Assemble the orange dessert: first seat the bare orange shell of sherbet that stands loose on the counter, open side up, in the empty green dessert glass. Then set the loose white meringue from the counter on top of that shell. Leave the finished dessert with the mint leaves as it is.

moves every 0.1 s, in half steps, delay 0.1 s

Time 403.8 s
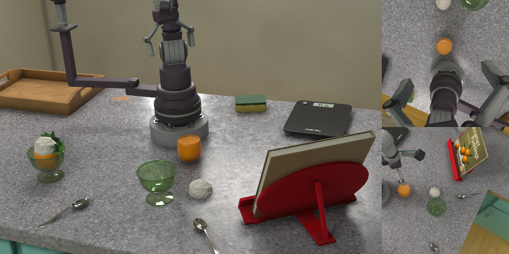C526 R484614581510599492408506462092e482582628

hold
R500500500500498500500
R501504499501494501500
R503510497501484504500
R506518494501472507500
R509524492503458509500
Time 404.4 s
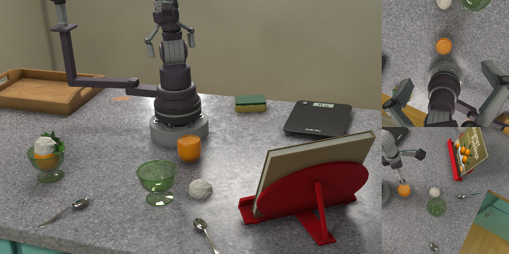C526 R484615580509599493410505457092e482582628

R511532492504446513500
R513540490505432514500
R514548492508420517500
R516554493511408517500
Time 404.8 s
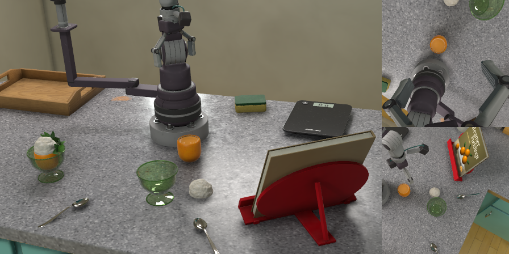C526 R486621579503600498428501431092e482582626

R516560496514398517500
R517564497518386519500
R517568500521376519500
R515570504525368520500
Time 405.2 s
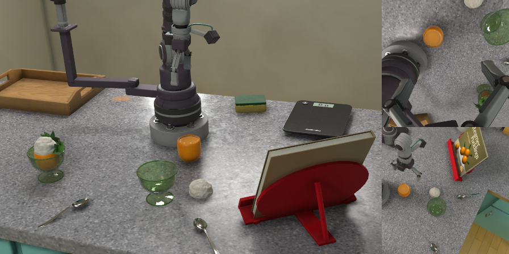C526 R489631578491600505481503402092e484582622

R514570509531360517500e513508468
R513570513535354516500e512510466
R510568516541350516500e512510466
R508566517545348515500e516512471
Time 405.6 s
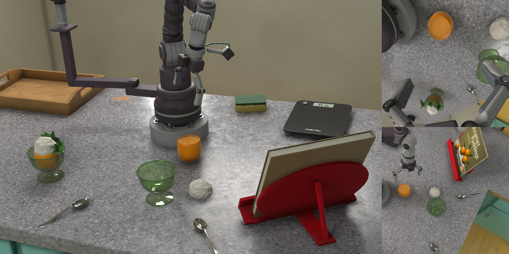C526 R491643580475596508557522421092e487584616

R507564518548348515500e519512473
R505560520551348515500e519512473
R505554520554352515500e519514476
R504550518555356516500e519514476
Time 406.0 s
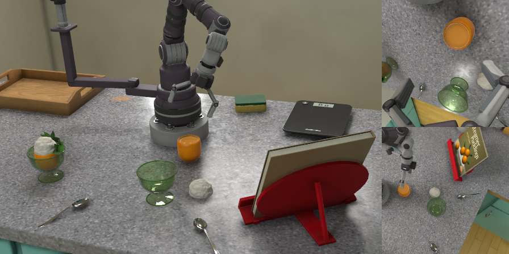C526 R492654583459591504591541502092e490586612

R504544518555360516500e519514479
R504540518555368516500e517514480
R504536516552376516500e517514483
R504532516549386516500e516512485
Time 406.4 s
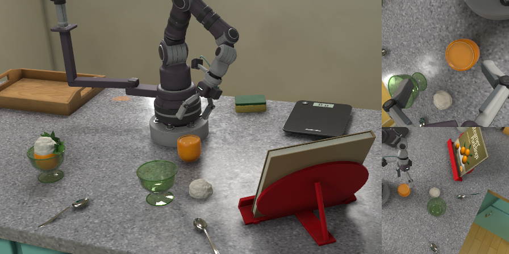C526 R493662586450586495553536577092e493588608

R504528513545396515500e514512486
R504524513541410513500e511510489
R504520510535422513500e510510490
R504516507528436512500
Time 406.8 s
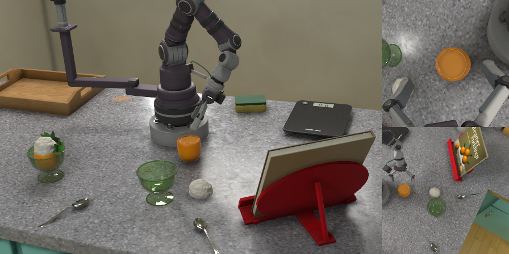C526 R493667588448584486495514599092e496590605

R503512506522450509500
R503508503515466504500
R501504501508482503500
R501502501
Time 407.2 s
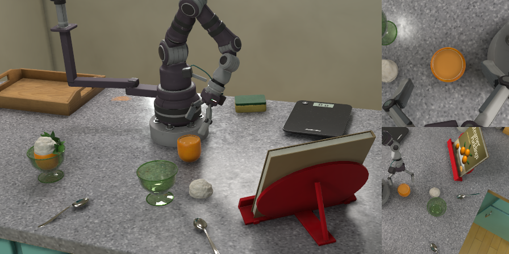C526 R494669589448583481467501594092e498591604

hold
R500500500500500500500
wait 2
R493518498500500500489
R483534497
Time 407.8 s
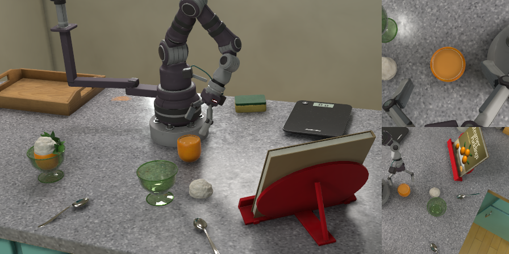C526 R494669589448583481465500594092e498592604

R479544495
R482542495499500499468
R487530496
R492518497
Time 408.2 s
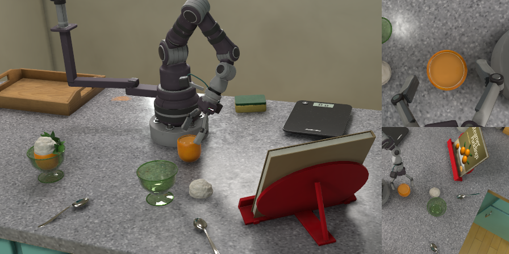C526 R491675588448583481465500594077e499595600

hold
hold
R500502500
hold
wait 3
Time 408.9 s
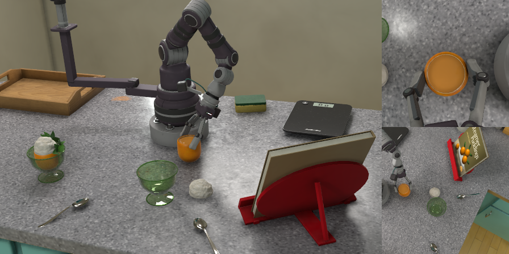C526 R490677588448583480465501594059e500597599

R500492500
R500478500501498501500
R499454496501492501500
R497438491501486501500
R495434486500482500500
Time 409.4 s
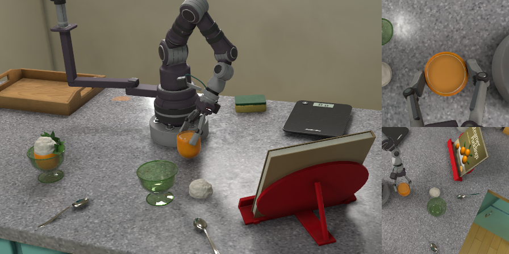C526 R490673588448583480463500593059e498594601

R493442484500482500500
R493460487500488500500
R496480493
hold
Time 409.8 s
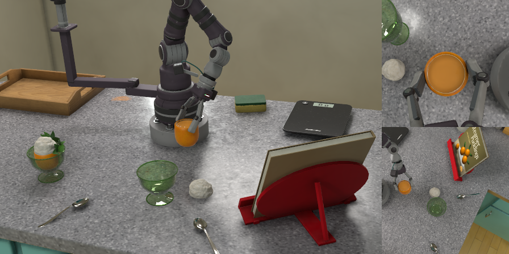C526 R489664586451583475455500589059e493587610

hold
hold
R495480483500492500500
R486462463500482500500
R474448433500472500500
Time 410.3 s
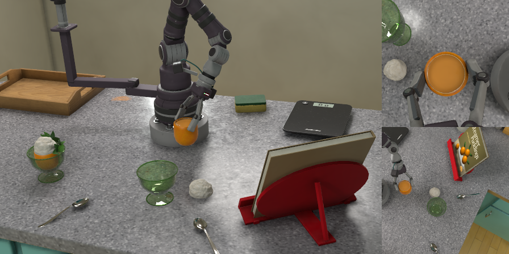C526 R489662584451583474453500588059e492586611

R466450410500464500500
R456460392500460500500
R452472385499460501500
R454484389499462501500
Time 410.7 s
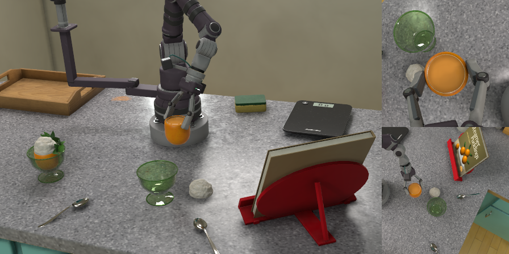C526 R483654569458584466436499577059e487584615

R459494403496466501500
R467500423497472500500
R477502444497478500500
R486502466
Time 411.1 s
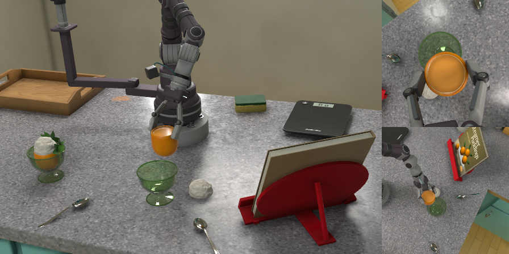C526 R477653553465584458423500563059e484586609

hold
hold
hold
hold
R495508486
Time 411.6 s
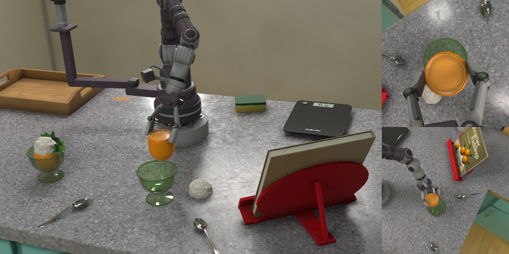C526 R475653550467583456420500560059e483587607

R488516470
R484530463
R484544466
R489554477
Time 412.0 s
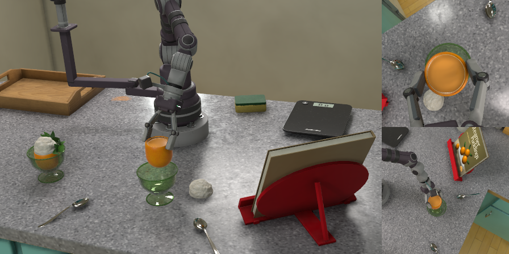C526 R473657546467583456420500560059e482589603

R493560487e489532460
R497554494
R500546497
R501532499
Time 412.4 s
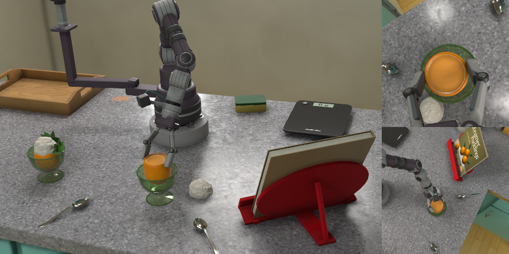C526 R472666543467583456420500560059e481594596

R500524500500498500500
R500514500
R500510500500498500507
R500506500500500500500
